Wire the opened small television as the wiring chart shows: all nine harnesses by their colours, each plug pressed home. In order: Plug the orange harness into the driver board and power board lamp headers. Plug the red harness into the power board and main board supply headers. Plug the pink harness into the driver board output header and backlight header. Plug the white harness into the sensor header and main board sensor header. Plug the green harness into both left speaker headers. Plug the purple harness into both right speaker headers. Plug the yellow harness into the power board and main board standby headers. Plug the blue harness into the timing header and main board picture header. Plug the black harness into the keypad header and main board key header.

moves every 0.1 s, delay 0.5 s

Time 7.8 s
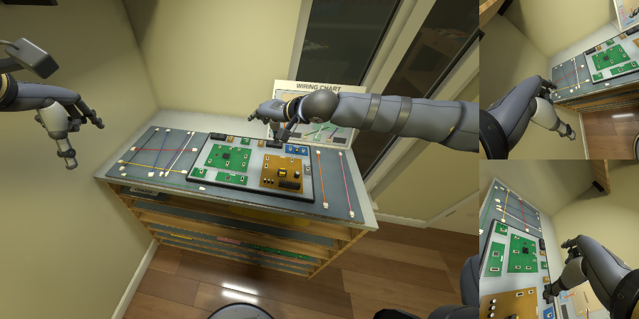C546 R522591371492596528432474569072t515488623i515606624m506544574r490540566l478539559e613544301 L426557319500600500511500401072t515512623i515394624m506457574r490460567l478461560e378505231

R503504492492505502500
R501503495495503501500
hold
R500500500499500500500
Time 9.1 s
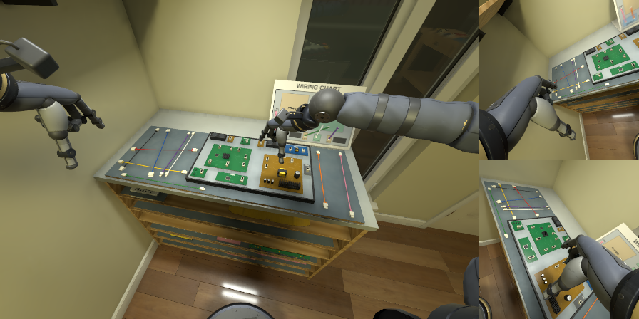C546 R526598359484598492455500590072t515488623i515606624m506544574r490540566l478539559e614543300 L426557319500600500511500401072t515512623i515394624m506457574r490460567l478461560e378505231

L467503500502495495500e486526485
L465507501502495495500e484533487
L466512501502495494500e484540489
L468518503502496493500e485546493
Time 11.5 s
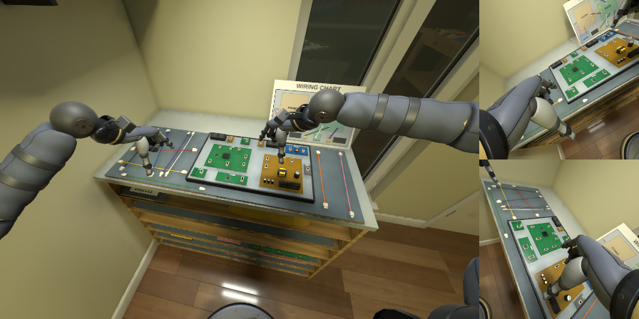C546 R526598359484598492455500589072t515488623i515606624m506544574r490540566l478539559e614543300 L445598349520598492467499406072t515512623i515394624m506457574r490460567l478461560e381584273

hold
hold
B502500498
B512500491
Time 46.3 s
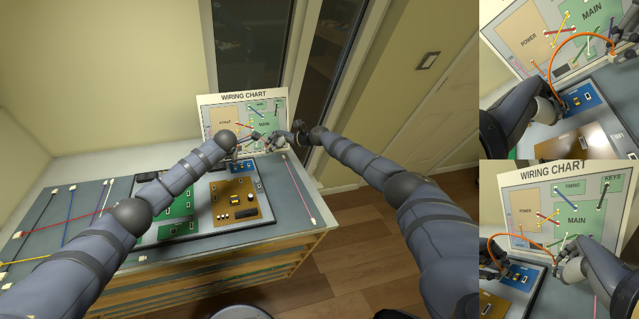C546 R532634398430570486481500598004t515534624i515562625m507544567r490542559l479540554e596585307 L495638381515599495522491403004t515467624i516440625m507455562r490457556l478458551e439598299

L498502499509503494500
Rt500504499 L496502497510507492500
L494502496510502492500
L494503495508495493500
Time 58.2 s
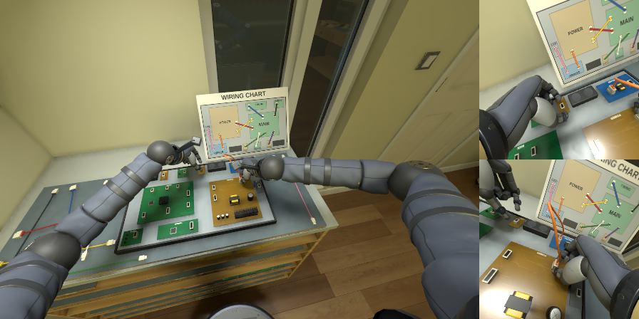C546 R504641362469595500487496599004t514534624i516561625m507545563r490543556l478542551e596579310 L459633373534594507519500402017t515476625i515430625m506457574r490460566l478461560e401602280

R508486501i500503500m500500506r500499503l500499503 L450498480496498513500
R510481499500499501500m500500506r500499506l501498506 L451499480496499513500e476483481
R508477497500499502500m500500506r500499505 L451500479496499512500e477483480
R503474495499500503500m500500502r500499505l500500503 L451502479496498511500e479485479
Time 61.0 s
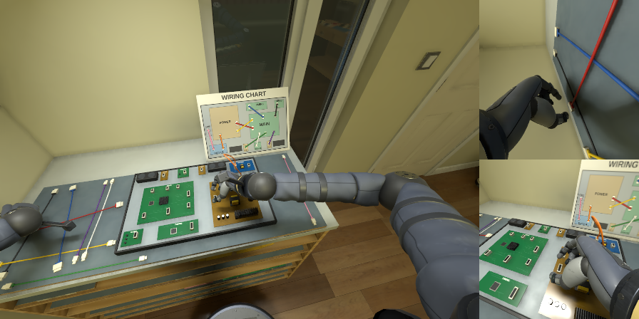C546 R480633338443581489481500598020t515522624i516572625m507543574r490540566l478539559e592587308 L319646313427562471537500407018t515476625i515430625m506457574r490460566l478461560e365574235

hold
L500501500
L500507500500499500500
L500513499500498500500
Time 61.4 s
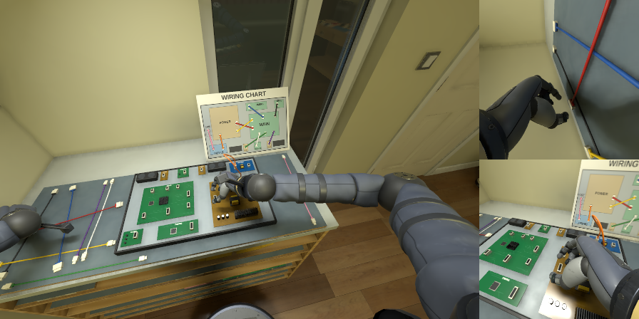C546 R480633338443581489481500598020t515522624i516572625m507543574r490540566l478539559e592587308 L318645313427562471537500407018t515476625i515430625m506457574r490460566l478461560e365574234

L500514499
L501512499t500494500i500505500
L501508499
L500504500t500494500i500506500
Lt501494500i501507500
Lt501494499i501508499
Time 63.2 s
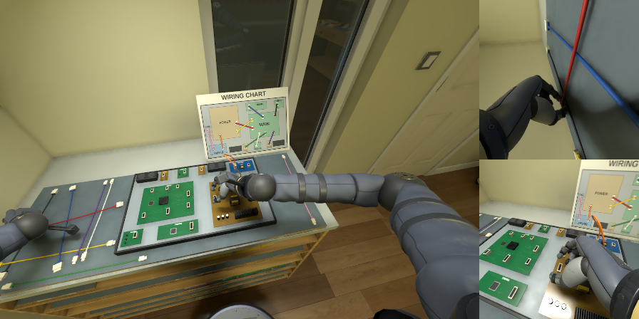C546 R480633338443581489481500598020t515522624i516572625m507543574r490540566l478539559e592587308 L319651313429563469539499408006t515467624i515436626m506457571r490460563l479461557e366577236

L515459508500499486500t501490497i502511497
L518455509499499485500t501489497m500499498r500499499l500499499
L522453509499499485500t501487496i502513496r500499499l500499499
L525453508499499485500t501486496i502515496m500499499
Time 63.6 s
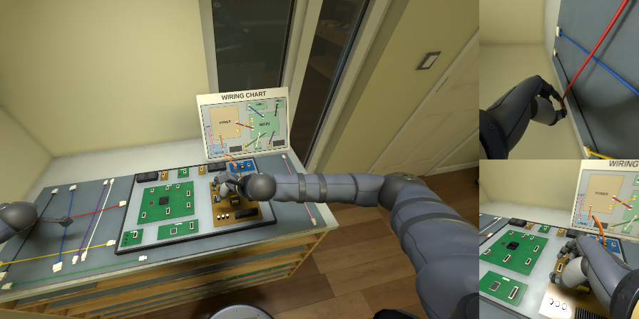C546 R480633338443581489481500598020t515522624i516572625m507543574r490540566l478539559e592587308 L322641315437571469539495408007t515468624i515436626m507456567r490460559l479461554e364570234

L526454507498499485500t501484495i502517495r499499499l500499499
L528456507498499486500t502482494i503518494r499499499e500496513
L531458506497499487500t502480493i503520493r500499499e501498516
L533458506497499488500r500498499e502501519
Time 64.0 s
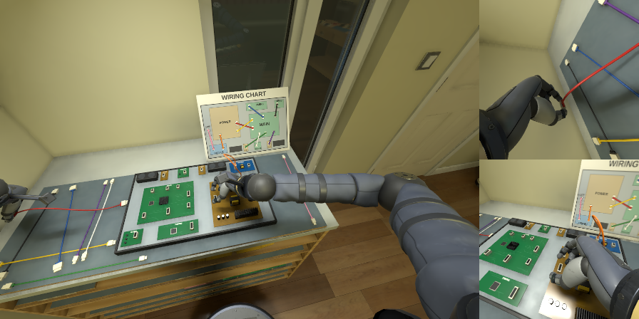C546 R480633338443581489481500598020t515522624i516572625m507543574r490540566l478539559e592587308 L331621319456584469537486408007t515468624i515436626m507456563r490459557l478459552e363564233

L536461505498500489500e503503520
L538464504500500490500t502481494
L540466503502500492500
L542467502504501493500
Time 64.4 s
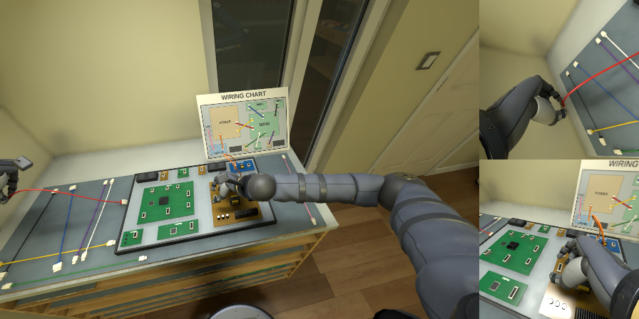C546 R480632338443581489481500598020t515522624i516572625m507543574r490540566l478539559e592587309 L344601322474590466534476409007t515468624i515436626m507455563r490458556l478458551e363562237

L543469502507501493500
L545471503509502494500
L546474502511502495500
L547477502512502496500t501483494i503518494
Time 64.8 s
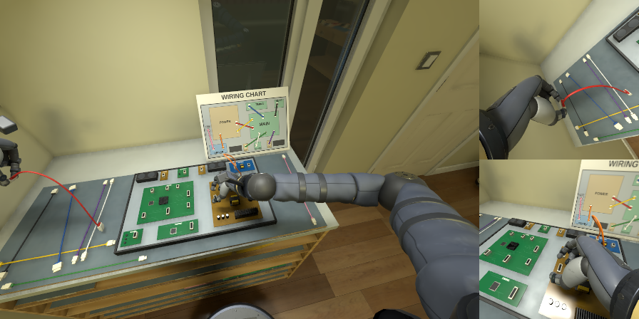C546 R480632338443581489481500598020t515522624i516572625m507543574r490540566l478539559e592587308 L359587323486593466530471409007t515468624i515436626m507455563r490457556l478458551e364562244

L548482504512502497500t502481493i504520493
L548486506512503497500t502483494i503517494
L548491508510502498500t501486495i502516495
L548495509508502498500t502484495i502517494
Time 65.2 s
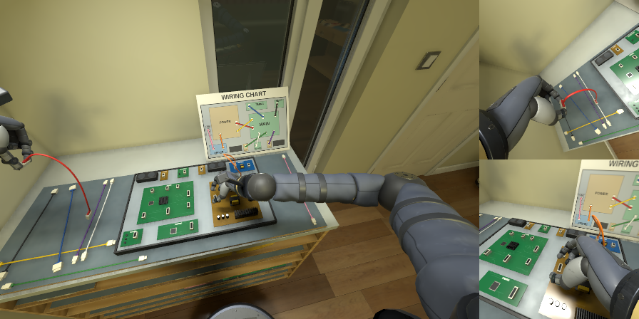C546 R480632338443581489481500598020t515522624i516572625m507543574r490540566l478539559e592587308 L378574325494597477526480405007t515468624i515436626m507455563r490457556l478458551e365562248

L547499511505502498500t501485495i502515495e512502530
L545502513503501498500t502483495i503517495e512496529
L541506513t502485495i502515495e513498529
L536508512t501491498i501510498m500500499e513497526
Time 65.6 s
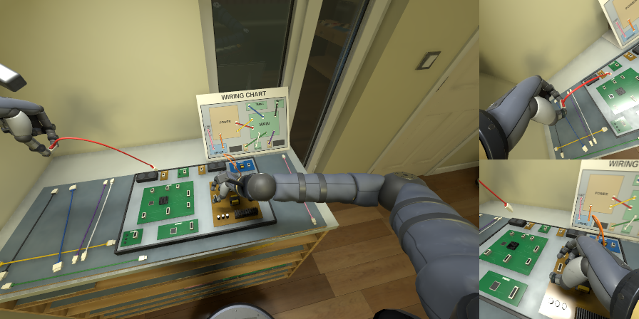C546 R480632338443581489481500598020t515522624i516572625m507543574r490540566l478539559e592587309 L402566328497600497522498402007t514468624i516436626m507455563r490457556l478458551e367564255

L530509512i501510497e513493522
L525509512499501499500e512496519
L521509509498501499500m500500501e509497515
R500499499499500501500 L516507507e506493510
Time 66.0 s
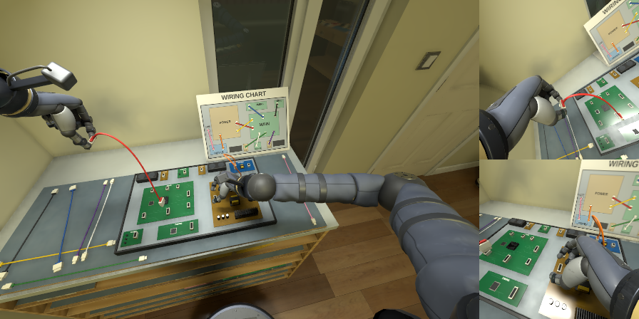C546 R480633338443581489481500598020t515522624i516572625m507543574r490540566l478539559e592587308 L419567333500600503520503402007t514468624i516436626m507455563r490457556l478458551e372564268

L510504504499500500500
L506502502
L503501501
hold
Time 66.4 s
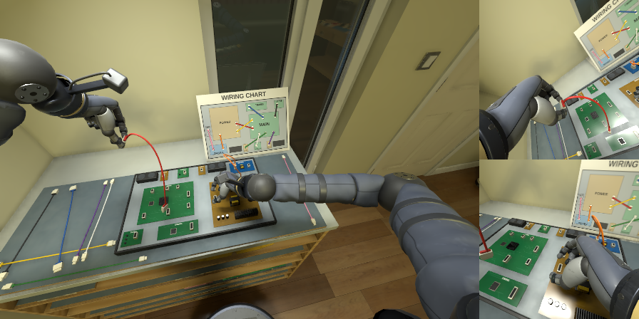C546 R480632338443581489481500598020t515522624i516572625m507543574r490540566l478539559e592587308 L433571338500600501519501402008t514469625i515437626m507455562r490457556l478458551e377561276

hold
hold
R500500500
hold
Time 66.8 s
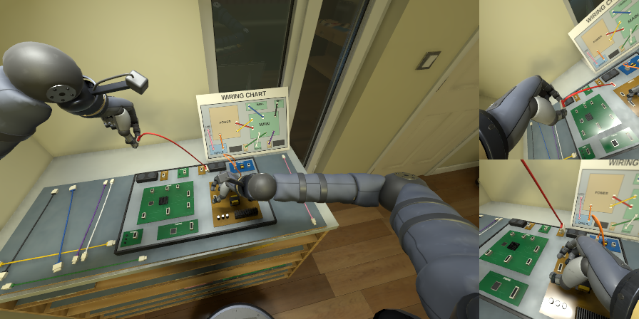C546 R480632338442581488481500598020t515522624i516572625m507543574r490540566l478539559e592587308 L436573340500600500519500402008t514469625i515436626m507455563r490457556l478458551e379560279

hold
hold
hold
hold
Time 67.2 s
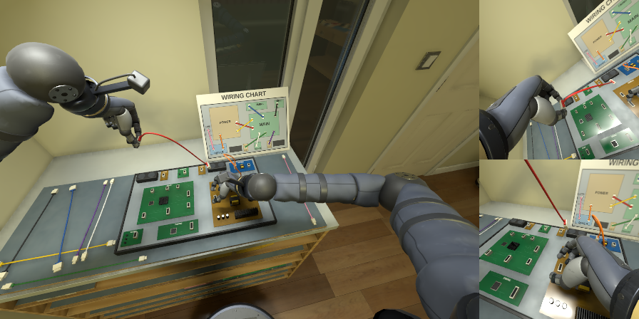C546 R480632338442581488481500598020t515522624i516572625m507543574r490540566l478539559e592587308 L436573340500600500519500402008t514469625i515436626m507455563r490457556l478458551e379561278

hold
hold
Lt502489497i501509498
hold
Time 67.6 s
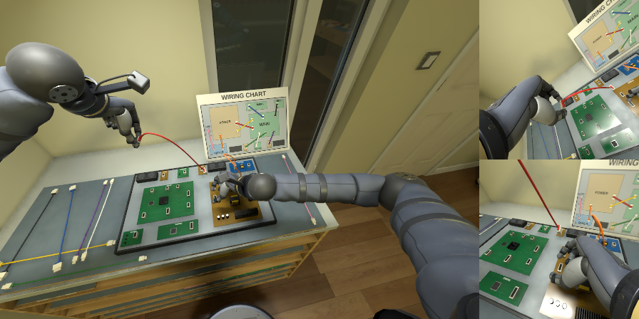C546 R480632338442581488481500598020t515522624i516572625m507543574r490540566l478539559e592587308 L436573340500600500519500402008t514469625i515436626m507455563r490457556l478458551e379561278

hold
hold
hold
hold
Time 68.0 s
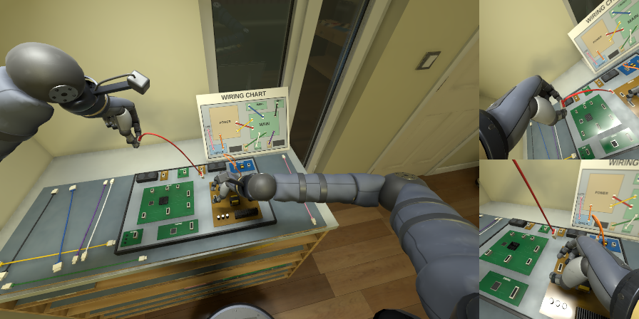C546 R480632338442581488481500598020t515522624i516572625m507543574r490540566l478539559e592587308 L436573340500600500519500402008t514469625i515436626m507455563r490457556l478458551e379561278

hold
hold
hold
hold
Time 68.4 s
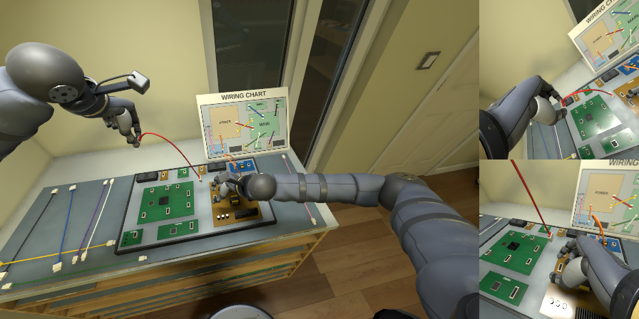C546 R479632338442581488481500598020t515522624i516572625m507543574r490540566l478539559e592587308 L436573340500600500519500402007t515468624i515435626m507455563r490457556l478458551e379561278

Lt501491498i502511497
hold
hold
hold
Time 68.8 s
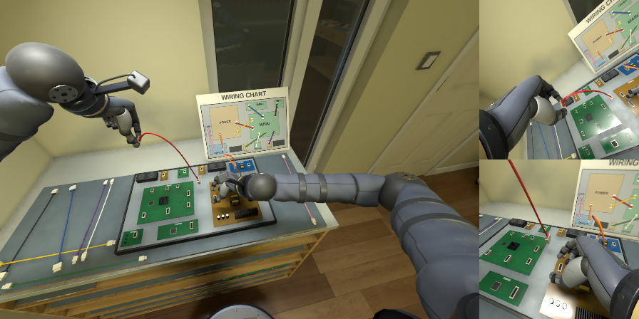C546 R479632338442581488481500598020t515522624i516572625m507543574r490540566l478539559e592587308 L436573340500600500519500402007t515468624i515435626m507455563r490457556l478458551e379561278

hold
hold
hold
hold
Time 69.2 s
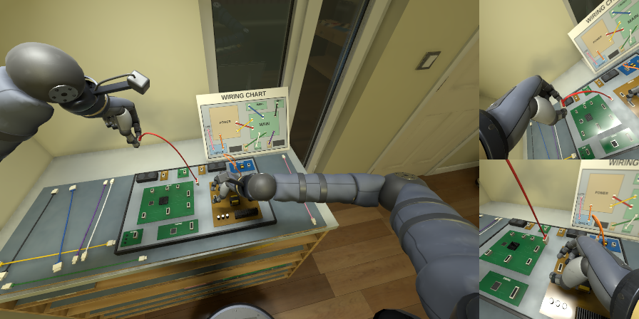C546 R480632338442581488481500598020t515522624i516572625m507543574r490540566l478539559e592587308 L436573340500600500519500402007t515468625i516436626m507455563r490457556l478458551e379561278

hold
hold
hold
hold
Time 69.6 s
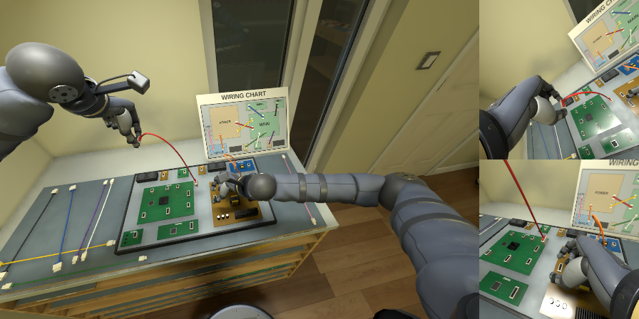C546 R480632338442581488481500598020t515522624i516572625m507543574r490540566l478539559e592587308 L436573340500600500519500402007t515468625i516436626m507455563r490457556l478458551e379561278

hold
R497498502502500497500
R493495506503500494500
R487492511505500491500
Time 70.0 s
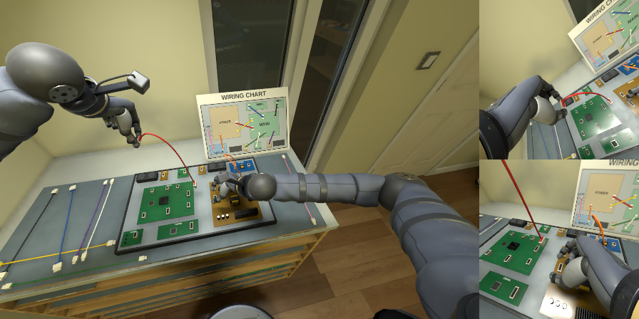C546 R480632338442581488481500598020t515522624i516572625m507543574r490540566l478539559e592587308 L436573340500600500519500402007t515468625i516436626m507455563r490457556l478458551e379561278

R483489515507501487500
R480487516509501485500
R481488515509501485500
R486491511506501488500e469484513
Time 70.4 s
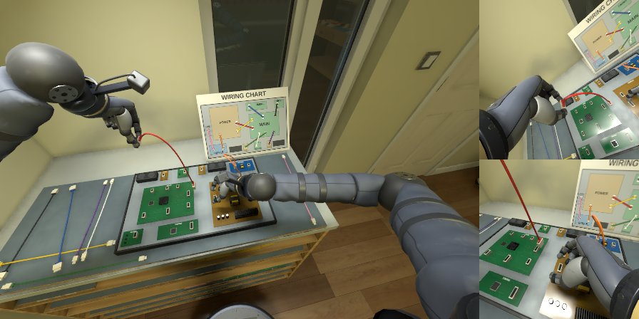C546 R479632339444582490481499598020t515522624i516572625m507543574r490540566l478539559e589586310 L436573340500600500519500402007t515468625i516436626m507455563r490457556l478458551e379561278

R491493507504501492500
hold
R500499501501500499500
hold
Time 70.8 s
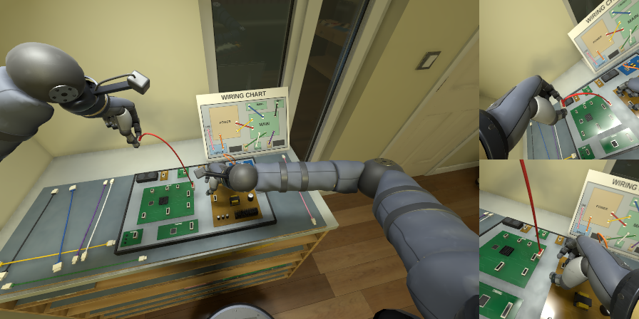C546 R472628346461592500481492598020t515522624i516572625m507543574r490540566l478539559e575580318 L436573340500600500519500402007t515468625i516436626m507455563r490457556l478458551e379561278

hold
hold
hold
hold
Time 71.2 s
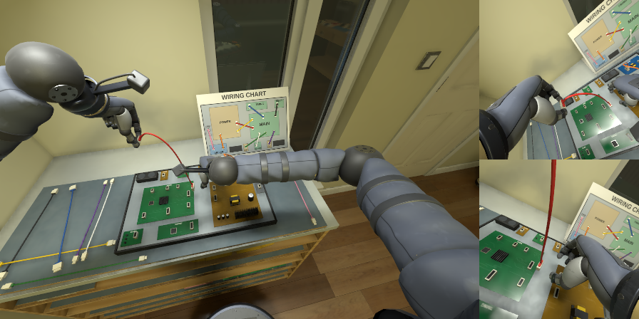C546 R469625349470595505481489598020t515522624i516572625m507543574r490540566l478539559e570577320 L436572340500600500519500402007t515468625i516436626m507455563r490457556l478458551e379560278

hold
hold
hold
hold
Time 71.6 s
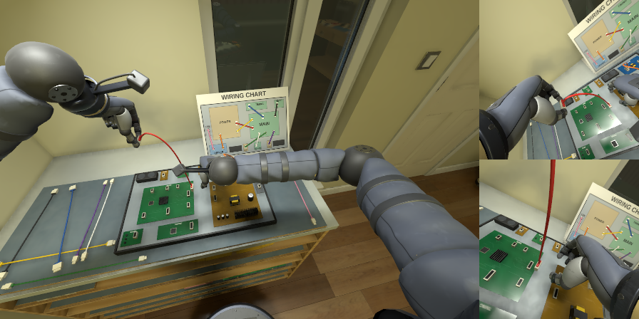C546 R469625349471595505481489597020t515522624i516572625m507543574r490540566l478539559e570577320 L436572340500600500519500402007t515468625i516436626m507455563r490457556l478458551e379560278

R494503496498502500500
R488505491496503499500
R485506489496504499500
R485506491496504499500
R486507494
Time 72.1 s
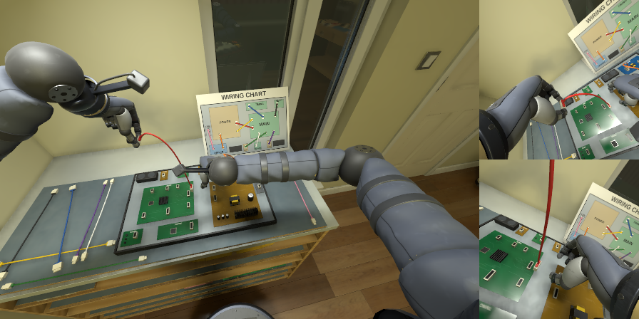C546 R469625349470595505481489597020t515522624i516572625m507543574r490540566l478539559e570577320 L436573340500600500519500402007t515468625i516436626m507455563r490457556l478458551e379560278

R486506496t500504500i499497500
R491505498
R496502499t500504500i500496500
Rt500503500i500496500
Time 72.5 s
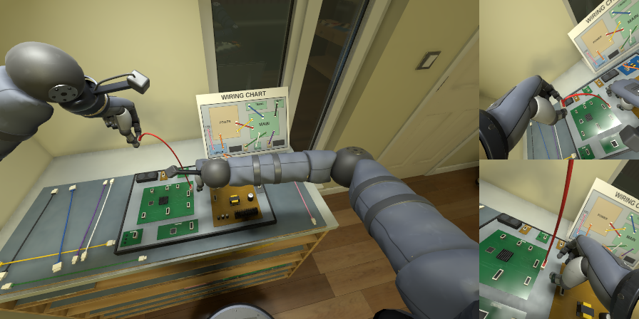C546 R464628345472596501486495599020t515522624i516572625m507543574r490540566l478539559e562579320 L436573340500600500519500402007t515468625i516436626m507455563r490457556l478458551e379560278

Rt500503500i500496500
Rt500503500i500496500
Rt500503500i500496500
Rt500503500i500496500
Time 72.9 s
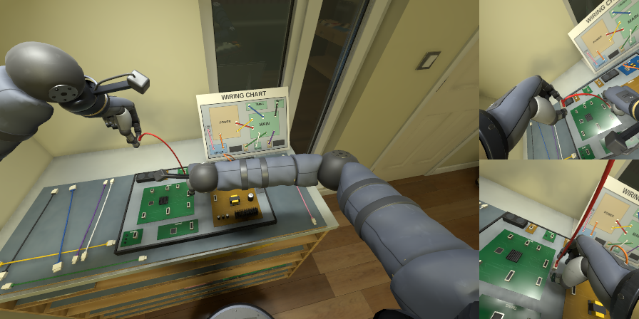C546 R459630344472596500486496599015t515526624i515569625m507543574r490540566l478539559e558581320 L436573340500600500519500402007t515468625i516436626m507455563r490457556l478458551e379560278

R500500500t500499500i500499500
Rt500503499i501496499
Rt500508498i501492498m500500497r500500497l501500498
Rt501511497i502490497
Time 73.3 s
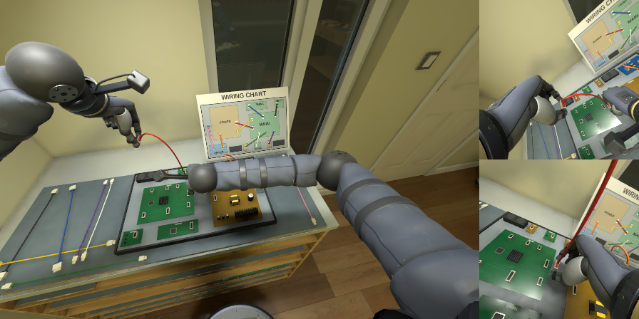C546 R459630344472596500486496599010t515529624i515565625m507543574r490540566l478539559e558581320 L436572340500600500519500402007t515468625i516436626m507455563r490457556l478458551e379560278

Rm500500497r500500497l501501497
Rt501511497i501490497m500500497r500500497 L500500500i501509497
Rm500500497l501500498 L500505502500500498500i501509498r500501501
Rm500500497r500500497l500500498 L499512505501499496500t501492497i501508498m500500501l501500501
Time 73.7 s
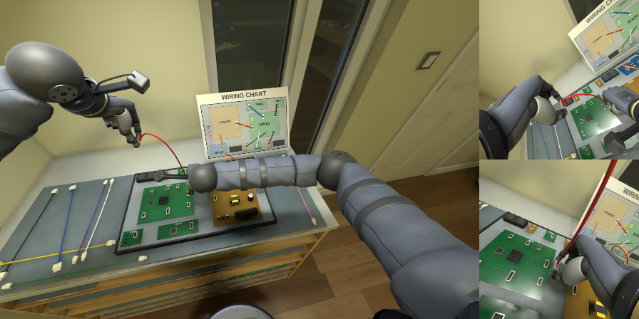C546 R459630344472596500486496599009t515529624i515564625m507543573r490540566l478539559e558581320 L436573340500600500519500402007t515468625i516436626m507455563r490457556l478458551e379560278

R501500500m500500497l500500498 L498523510502499493500r500501501l501501501
R502500500500500499500m500500497r500501497l500500498e501496501 L498533514502500489500t500493498i501508498m500500502r500500501
R509501500499500497500e506493502 L498542518503500486500r500500501l500501501
R518501499497499495500m500501498r500501498l500501498 L497547520504500484500t500492498i501510498
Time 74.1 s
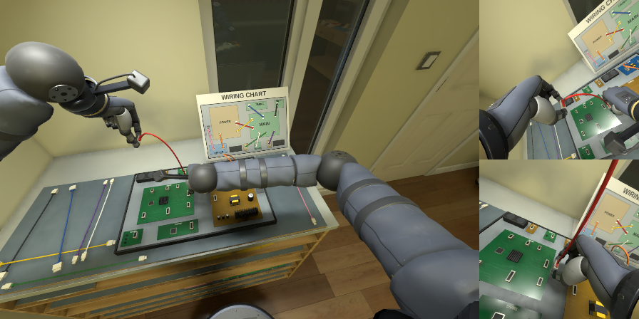C546 R459630344472596500486496599007t515530624i515563625m507543569r490540561l479540556e558581320 L436573340501600500519500402008t515468625i515436626m507455563r490457556l478458551e379561278

R529504498496497493500 L498549520504500483500t501490497i501511497m500500499l500499500
R535506498496497492500 L498549521504500483500t501489497i501512497r500499499l500499499
R533509497496497492500m500501499r499501499l500501499 L498550522504499483500t502488497e499522483
R526510497496498493500 L498550522504499483500t501487496i502513496m500500499e502521488
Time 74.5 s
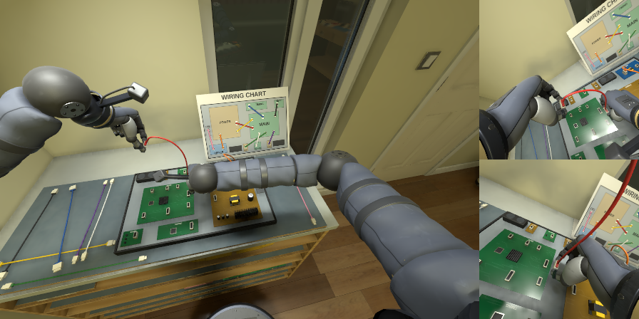C546 R460630344473596500486496599008t515530624i515563625m507544565r490541558l479540553e559579320 L436584345513599502520500402008t515468624i515435626m507455565r490458557l479459552e376569272

R516508498 L497546519504499485500r500500499l500500499
R507505499499499498500 L497539517503500487500
R503502500 L498527513502500490500
L499516508502499494500
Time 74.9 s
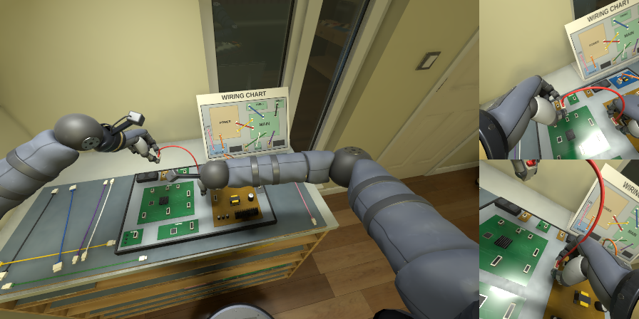C546 R473632343483598494483503598008t515530624i515563625m507545564r490541557l478541552e568577320 L436605354537593507519500402007t515468624i515436626m507455564r490457557l478458552e374580264

L500507503
Lt501492498i501510498
Lt501495499i501507499m500500501r499500501l501500501
Lt501494499i501507498m500500502r500501502l501501502
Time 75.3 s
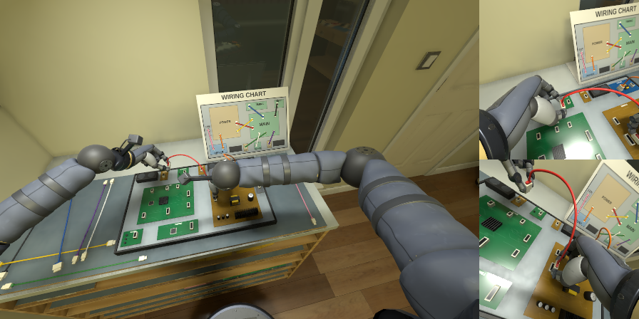C546 R480635342489599491481507598008t515530624i515563625m507545563r490542556l478542551e571577319 L436624363557582511519499402007t514468624i515436626m507455563r490457556l478458551e377588261

Lr500501502
Lm500500502
R500501499
R500506500501500502500t502512497i502489497r500501499
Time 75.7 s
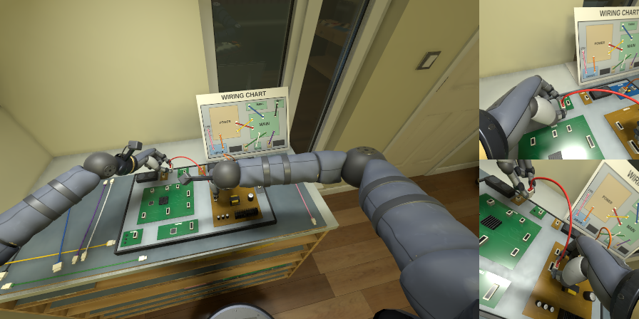C546 R480635342489599491481507598008t515530624i515563625m507545563r490542556l478542551e571577319 L436626364558580512520500402007t514468624i515435626m507455563r490457556l478458551e377589261

R500510500502500503500
R500508500502500502500e504504498
R500504500e500499500
R498501502
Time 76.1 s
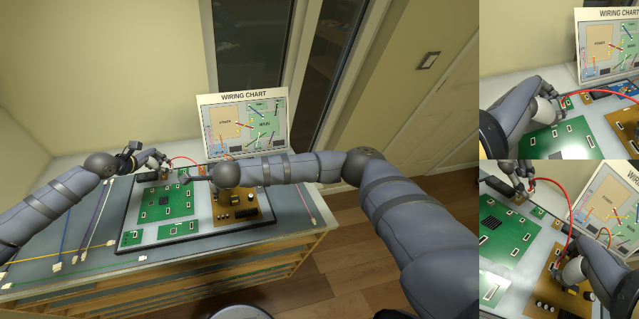C546 R480635342489599491481507598008t515530624i515563625m507545563r490542556l478542551e571577319 L436626364558580512520500402008t515468625i515436626m507456565r490458558l478459553e377589261

R496501502500499501500
R496501502502497504500
R499501501504497507500
R503501500506502509500
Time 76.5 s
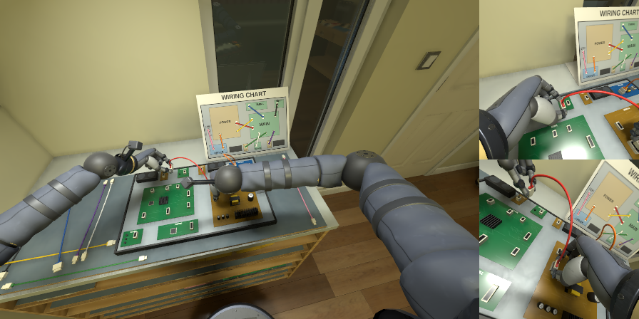C546 R479639342486599493481504598008t516531624i516563625m507545563r490543556l478542551e572579319 L436626364558580512520500402008t515468625i515436626m507456566r490458558l478459553e377589261

R505501499507506510500
R505502499507502511500
R505502498506497511500
R506502498503499507500
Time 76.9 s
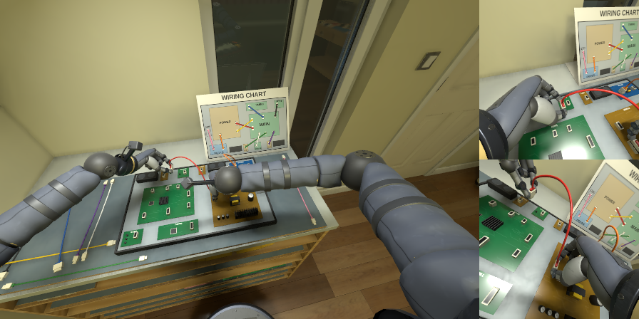C546 R478639343481598496478500597008t516530624i516562625m507545563r490543556l478542551e574581318 L436626364558580512520500402008t515468625i515436626m507456566r490458558l478459553e377589261

R505502498500503502500
R500502499498502497500
R496502501496499494500
R496502501497498495500
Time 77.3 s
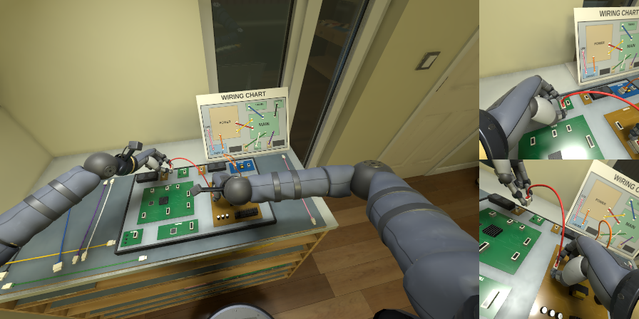C546 R479639342466594505481488597008t516530624i516562625m507545563r490543556l478542551e581586314 L436626364558580512520500402008t515468625i515436626m507456566r490458558l478459553e377589261

hold
hold
R501502500500499500500t500515496i502485495r500500501
R502503501501498500500t501525491i504475490m499499501l501499501
